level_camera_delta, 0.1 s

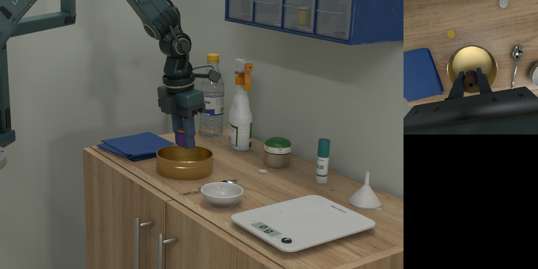R -27 437 1426, 11 99 9, 63 0 -78, 27. Camera 508, 1 28 96, 100 -2 0

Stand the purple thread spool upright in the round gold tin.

R500510500500500500474
